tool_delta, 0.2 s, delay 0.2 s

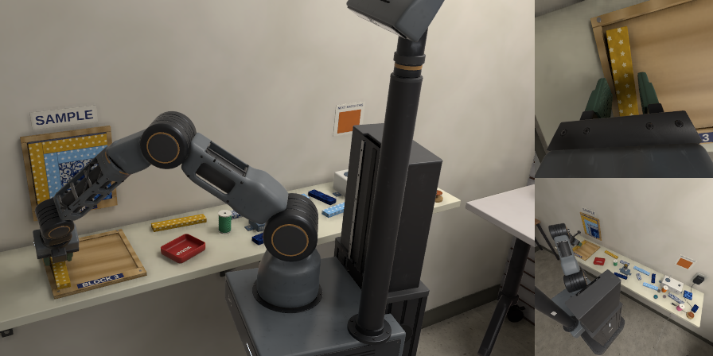R -495 774 1158, -24 84 49, 90 0 44, 41. Base. Camera 1697, 2 42 91, 100 -4 0

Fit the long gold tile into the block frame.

R496500505499500501500
